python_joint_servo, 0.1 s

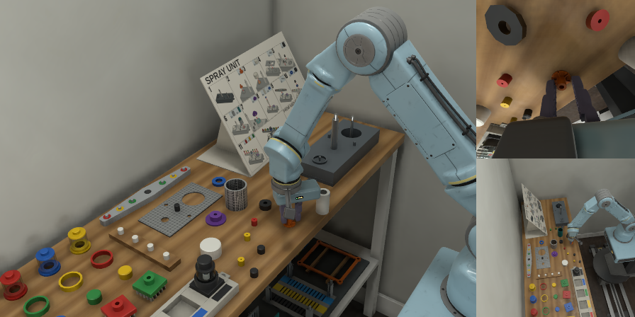R joints -3 38 -2 117 -5 29 31, 515 7 21, 1 -1 -100, -64 -77 0, 23. Torso joints 481. Base. Camera -19 835 807, 53 -66 -53, -79 -61 -4
arm.servo_j([-0.048, 0.660, -0.040, 2.038, -0.086, 0.503, 0.549])
arm.gripper.move(0.023)
torso.move(0.481)
base.move(0.000, 0.000, 0.000)

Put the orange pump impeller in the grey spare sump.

arm.gripper.move(0.011)
